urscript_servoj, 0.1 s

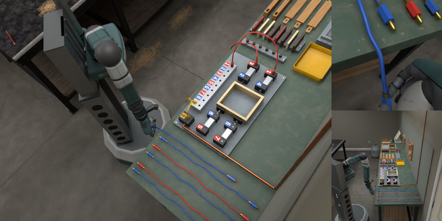R joints 73 54 130 -17 44, 194 -330 760, 33 34 -88, -33 -83 -44, 3, tips 18 33 105, 18 58 107, 7 43 71. Torso joints 694. Base. Camera 326 -1014 2100, -3 50 -87, 96 -22 -16
servoj([1.2824, 0.9407, 2.2618, -0.3050, 0.7597])
rq_move(247)
set_thumb([0.018, 0.033, 0.105])
set_index([0.018, 0.058, 0.107])
set_middle([0.007, 0.043, 0.071])
set_torso([0.694])
set_base([0.000, 0.000, 0.0000])

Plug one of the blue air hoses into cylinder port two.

rq_move(254)
set_thumb([0.019, 0.037, 0.103])
set_index([0.019, 0.053, 0.105])
set_middle([0.007, 0.043, 0.069])
set_base([0.000, 0.000, -0.0001])
